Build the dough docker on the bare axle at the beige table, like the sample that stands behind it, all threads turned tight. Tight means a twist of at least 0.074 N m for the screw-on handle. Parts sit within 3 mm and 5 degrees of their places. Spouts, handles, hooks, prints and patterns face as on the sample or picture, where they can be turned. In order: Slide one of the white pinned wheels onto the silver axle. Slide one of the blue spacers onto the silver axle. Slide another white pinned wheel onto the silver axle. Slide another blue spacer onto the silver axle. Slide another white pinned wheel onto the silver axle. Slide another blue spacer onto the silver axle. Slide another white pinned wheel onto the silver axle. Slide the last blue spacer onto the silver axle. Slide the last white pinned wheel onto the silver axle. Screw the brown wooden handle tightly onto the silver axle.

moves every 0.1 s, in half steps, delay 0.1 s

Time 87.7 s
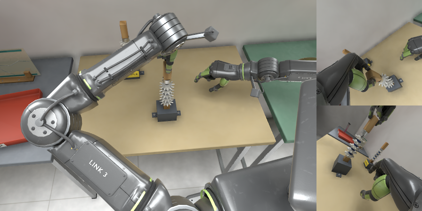C555 R539663391452587514417450524037t515511625i515583625m507544574r491540566l479539560e655622358 L502621374499600500513501401011t515472624i515436625m507455564r490457556l478459551e445593306

L500504497t500496499m500501503
Li500504499m500500503r500500502l500500502
L499502498500502500500
L499502498500514500500t501494499i501506499
L500500497500532500500t501493498i501507498m500500499r500500499
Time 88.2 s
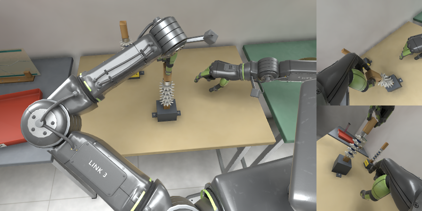C555 R539663391452586514417450524037t515511625i515583625m507544574r491540566l479539560e655622358 L502623373499600501512501401011t515472624i515435626m507456568r490458560l478459555e445594305

L500500497500560500500i501508498m500500498l500500499
L500500497500580500500i501507498r499500498l500500498
L499498498500584500500t500492498i501508498e487532493
L499498498500582500500t501490498i502511497m500499498r500499498l500499498
L502498499500580500500t501489498i502512497r500499498
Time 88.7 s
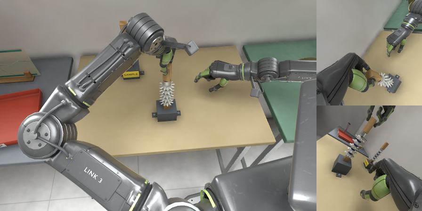C555 R539663391452587514417450524037t515511625i515583625m507544574r491540566l479539560e655622358 L502623373499600500457499410011t516471624i515436625m507456566r490458559l478459553e440602303

L503498498502580499500m500499498
L502498499502580499500t500489497i501511497m500500498r500499499l501500499
L500498497501578502500t500492498i501508498e527510540
L500498497501566502500t500494498i501506498
L502498499500552500500t500495499i501505499m500501502r500501501l500500501
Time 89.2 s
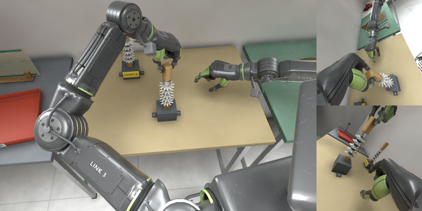C555 R539663391452587514417450524037t515511625i515583625m507544574r491540566l479539560e655622358 L502623373499600500407499463011t516471624i515436626m507455563r490457557l478459551e444608310

L502498499500530500500t500496499i501504499m500501503r500501502l500501502
L500498497t500494499i501506499m500501504r500501503
Li501507498m500500502r500500501
hold
Lt500495499i501505499
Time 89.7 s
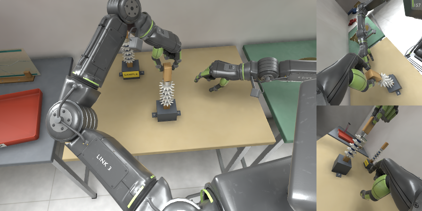C555 R539663391452586514417450524037t515511625i515583625m507544574r491540566l479539560e655622358 L503623373499600500401499487011t515471624i515436626m507456566r490458559l478460553e447608315

L499496498t500498500i500501500
L496494498t500501500i500499500
L492490493500496500500t500503500i500497500
L487488487500490500500t500505500i500495500
L486490476500484500500t500508500i500490500m500501503r500502503l500501502
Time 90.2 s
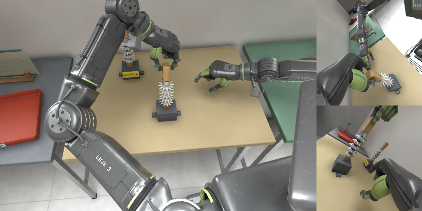C555 R539663391452586514417450524037t515511625i515583625m507544574r491540566l479539560e655622358 L501622373499600500401499485014t515474625i515433626m507456567r490458559l478460553e447608314

L482496468500480500500t500506500i500491499m499501505r500501505l501502503
L476498470500478500500m499500506r500501505l501502503
L471498477500478500500r500500504l501501503
L470498491500478500500m500499503e481496469
L470498504500478500500i500503500
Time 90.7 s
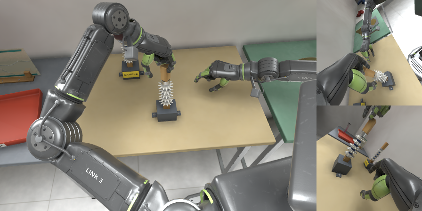C555 R539663391452586514417450524037t515511625i515583625m507544574r491540566l479539560e655622358 L495621366499600500406499466027t515480625i515421625m506456573r490459565l479462557e440609305

L478498515500478500500i499504500m500500501r500500501l500500501
L491498520500476500500i499504500
L506500526501476502500l500499501
L521502527500476500500
L532500518500478500500l500499501
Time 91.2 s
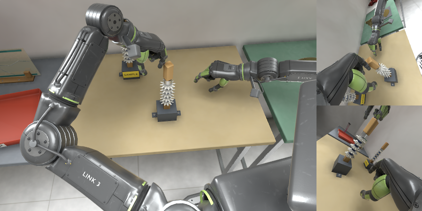C555 R539663391452587514417450524037t515511625i515583625m507544574r491540566l479539560e655622358 L492621371499600500415499447024t515481625i515428625m506456574r490459566l479461559e439607302

L539500507500478500500i500498501
L542500492501478502500i500497501
L541498480501478502500
L528498470500478500500
L515498465499478498500i500501500
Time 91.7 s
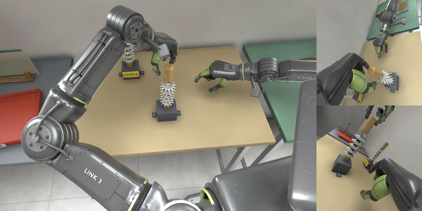C555 R539663391452586514417450524037t515511625i515583625m507544574r491540566l479539560e655622358 L501622371499600500429499430025t515480625i515424626m506456574r490459566l479461560e440605303

L500498462500478500500e485490468
L489498463500478500500i501504499
L479498471500478500500
L474498480500478500500i500503499
L473498496500476500500i500503500
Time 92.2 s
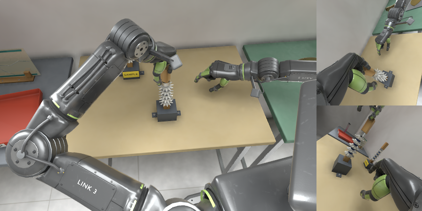C555 R540663391452586514417450524037t515511625i515583625m507544574r491540566l479539560e655622358 L500622363499600500444500417025t515481625i516425625m506456574r490459566l479461560e436604295

L477498510500476500500i500501500
L486498521500478500500
L498500530498478501500i499498500
L512500531498478501500
L525502531500478500500i498494501
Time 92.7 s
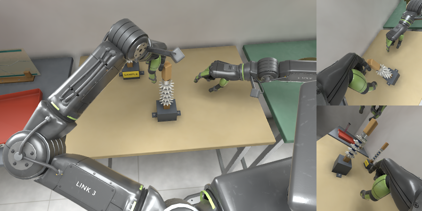C555 R539663390452587514417450524037t515511625i515583625m507544574r491540566l479539560e655622358 L495622367499600500465500406023t515481625i516429625m506456574r490459566l479461560e436603294

L533500519500478500500i499496501
L538498506500478500500
R502496496 L539496492501478502500
L535498480501476502500i501501500e516476513
L526498469500478500500e511472501
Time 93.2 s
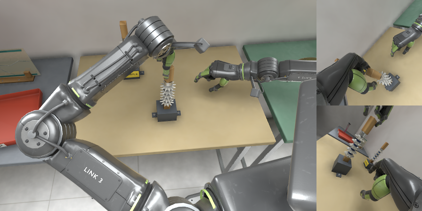C555 R539663391452587514417450524037t515511625i515583625m507544574r491540566l479539560e655622358 L504622370499600500486500401026t515480625i514424626m506456574r490459566l479461560e441598302

L514498463498478501500i501503499e505480496
L500500462498478501500i500505499
L491498466500478500500
L483498478499478498500
L475498492499476498500
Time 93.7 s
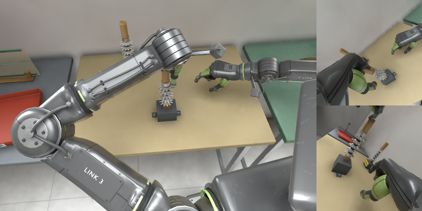C555 R540663391452586514417450524037t515511625i515583625m507544574r491540566l479539560e655622358 L505622362499600500507501400024t515481625i515426625m506456574r490459566l479461560e442594301

L474498506500476500500i499500500
L475502520498476501500
L485500530498476501500i499498500
L497500535500478500500
L514502537500478500500i500494501
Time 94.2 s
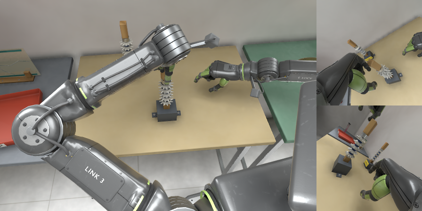C555 R539662390452587514417450524037t515511625i515583625m507544574r491540566l479539560e655622359 L500621366499600500529500404022t515481625i515430625m506456574r490459566l479461560e443592302

L525502531498478501500
L532498518501478502500
L537496504501480502500e538476528
L524496498500488500500
Li500502500
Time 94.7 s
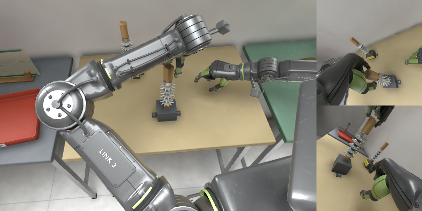C555 R539663391452587514417450524037t515511625i515583625m507544574r491540566l479539560e655622358 L507622372499600500547500412025t515480625i515424626m506456574r490459566l479461560e452588311

L500498497
Li500503500
L502498496500498500500
L513498487500490500500
L524498478500482500500e525474508
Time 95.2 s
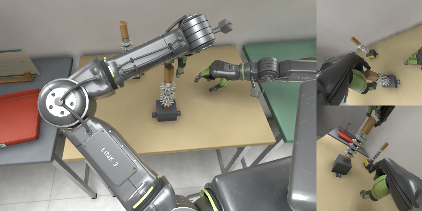C555 R539663391452587514417450524037t515511625i515583625m507544574r491540566l479539560e655622358 L508622372499600500550500413025t515480625i515425626m506456574r490459566l479461560e454587312

L523500471500478500500i501503499e527460499
L514500466500476500500i500505499e523456490
L498498466500476500500e516462482
L486496476500476500500i500501500e511466478
L476500489500476500500e508472481
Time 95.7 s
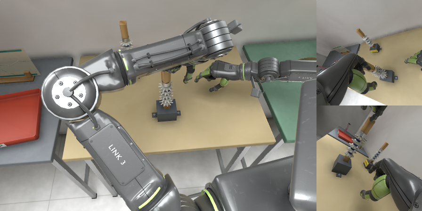C555 R540663391452586514417450524037t515511625i515583625m507544574r491540566l479539560e655622358 L511622365499600500566501425023t515481625i516428625m506456574r490459566l479461560e459578311

L470500501500476500500i499498500e504484489
L468500515498478501500i499495501e504494499
L472500525499478498500i499495501e514492504
L485500532500476500500i499495501e526484510
L499500537500476500500i499495500e536486520
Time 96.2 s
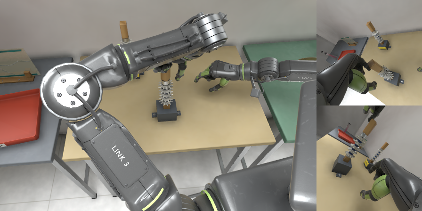C555 R539663391452587514417450524037t515511625i515583625m507544574r491540566l479539560e655622358 L504622367499600500581500442024t515480625i515427626m506456574r490459566l479461560e461573308

L515498534500478500500e542490528
L524498527501478502500i500500499e550486524
L531498513501478502500i501502500e558480518
L535498503502478499500e555482515
L535498490502478499500i501505500e550480509
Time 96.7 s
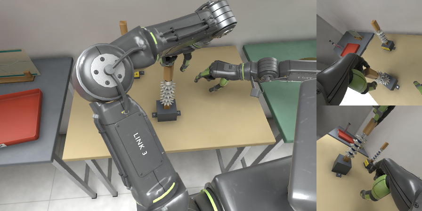C555 R539663391452587514417450524037t515511625i515583625m507544574r491540566l479539560e655622358 L509622375499600500592501460026t515480625i515422625m506456574r490459566l479461560e474569314

L529498482500478500500e545478502
L516498475500476500500i500504500e532482498
L505498471500476500500
L494500464500476500500
L487500464500476500500
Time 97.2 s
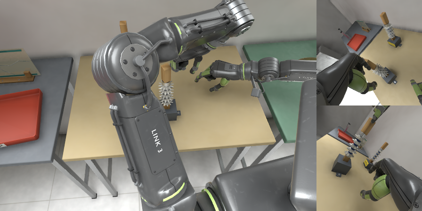C555 R540663391452586514417450524037t515511625i515583625m507544574r491540566l479539560e655622358 L515622370499600500598501481024t515481625i516427626m506456574r490459566l479461560e484564314

L474498477499478498500
L461498493499478498500i499499500
L455498508500476500500
L457500519500478500500i500498500
L468504531500482500500
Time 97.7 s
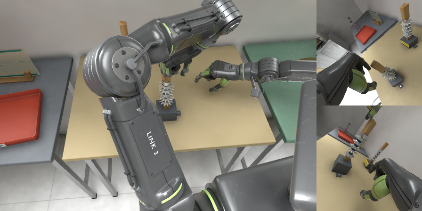C555 R540663391452586514417450524037t515511625i515583625m507544574r491540566l479539560e655622358 L507622368499600500600501503024t515481625i515427626m506456574r490459566l479461560e481564313

L481508533500488500500
L492504522501494502500
hold
hold
hold
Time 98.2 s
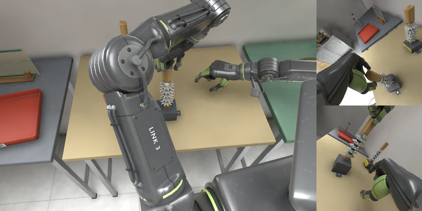C555 R540663391452586514417450524037t515511625i515583625m507544574r491540566l479539560e655622358 L503624374499600500599501511024t515481625i515426626m506456574r490459566l479461560e481567317

hold
hold
L499498498500476500500t500494500i500506500
L500498497500452500500e528508519
L500500497500444500500i500506500
L500498497502452499500t500495500i500506500e531502513
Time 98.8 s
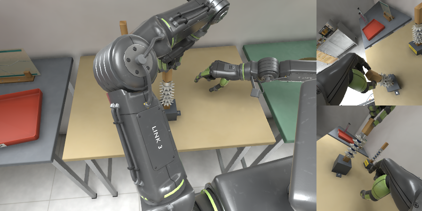C555 R540663391452586514417450524037t515511625i515583625m507544574r491540566l479539560e655622358 L503624373499600500596501528018t515476625i515430626m506456574r490459566l479461560e484568319

L498498497502492499500t500495500
L498498497500536500500t500496499i500505499
L498498497500570500500t500490497i501511497m500500497r500500497l500500498e472482471
L498498497500588500500t500489497i501513496l501500497
L498498497500596500500i502512496m500500497r500500497
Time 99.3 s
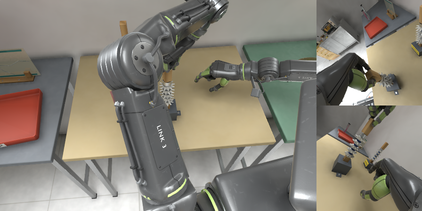C555 R540663391452586514417450524037t515511625i515583625m507544574r491540566l479539560e655622358 L503624373499600500598501520011t516472624i515435626m506456573r490459565l479461559e485566317

L500498497500594500500t501489497m500500497r500500497l501499497e435496457
L500498497500580500500i502511497m500500497
L500498497500562500500t500488497i502512497m500500497r500500497l500500498
L499498498500536500500t498487496i502514496m500500497r500500497l500500498
Lt497487496m500500497l500500498
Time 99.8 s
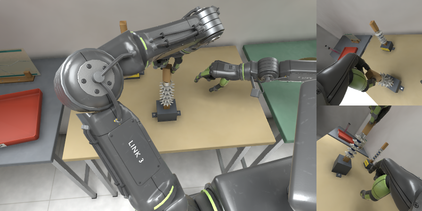C555 R539663391452586514417450524037t515511625i515583625m507544574r491540566l479539560e655622358 L503624373499600500584501446010t518471624i515436625m506456568r490459561l479460555e469565306

L502498499t496488497i502513496m500500497r500499497l500499498
Lt496489497i502512496m500500497l500499498
L500498497502504499500t496490498i502511497r499499498
L500498497500524500500t497491497m500499498r499499499l500499499
L500498497500548500500e461512477
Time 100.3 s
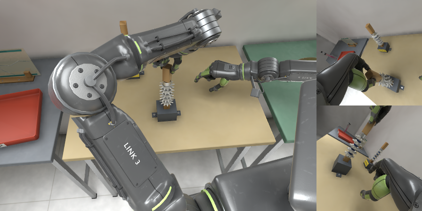C555 R540663391452586514417450524037t515511625i515583625m507544574r491540566l479539560e655622358 L503624374499600500580501440010t517471624i515436625m506456564r490459557l479459552e467566306

L499498498499574498500t496492498i502510497r500498499
L500498497500590497500i502511497
L499498496502584499500t493489497i503515496e433546467
L499498496503566500500t491486496i503519495
L496498498501536502500t495490497i501508498
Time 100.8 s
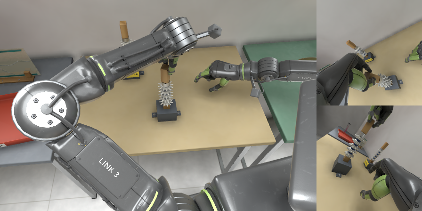C555 R539663391452586514417450524037t515511625i515583625m507544574r491540566l479539560e655622358 L503624374500600500535500406008t518469624i516438625m506455563r490457556l478458551e452574298

L493498498500512500500t498491497
Lt498494498i500503499
Lt498497499i500501499m500500501r500500501
Lt497498500i499500500r500501501l500500501
L493498498t497504501i499495501m500501503r500501502l501501502
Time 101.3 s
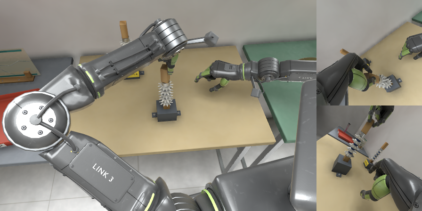C555 R540663391452586514417450524037t515511625i515583625m507544574r491540566l479539560e655622358 L503624374499600501511501401005t519468623i516441624m506455563r490457556l478458551e449577296

L493496498t496513501i499485502m500501504r500502506l501501503
L493496498t496520501i499479501m500501506r500503506l500501504
L494492499t496518500i499483500r500501507l501502506
L498484497t498512499i500491499m500500506r500500505
L499470496500498500500t499504500m500500505r500500502l500501503
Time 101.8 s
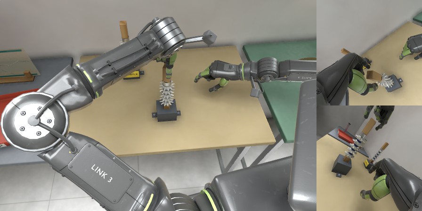C555 R539663391452587514417450524037t515511625i515583625m507544574r491540566l479539560e655622358 L502623374499600500512500401034t515487625i515420626m506457570r490460564l479461558e449577296

L491450495500494500500r500500501
L477434493500486500500t500499500e509476483
L457442488500476500500
L441458483500468500500
L438470483500466500500
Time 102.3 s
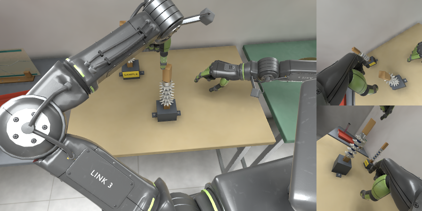C555 R540662391452586514417450524037t515511625i515583625m507544574r491540566l479539560e655622358 L496610372500600500525500403037t515489624i515418625m506457574r490460566l478461559e450573292

L445476485498470501500
L461482490498478501500
L478488492500486500500
L491494495
L498496497501498502500
